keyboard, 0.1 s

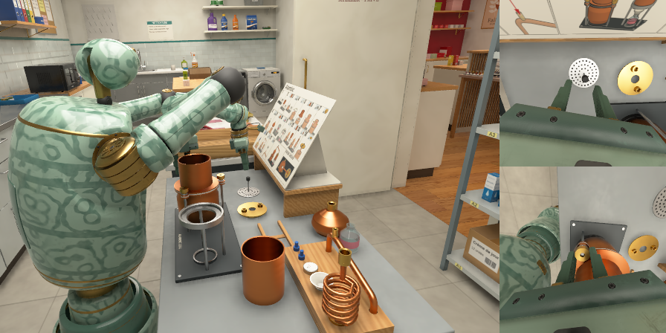R -243 410 1032, -1 100 0, 87 1 50, 26. L -28 462 1200, 15 99 0, -3 0 -100, 40. Base. Camera 582, -1 36 93, 100 3 0

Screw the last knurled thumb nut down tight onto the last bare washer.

R> e11 x14
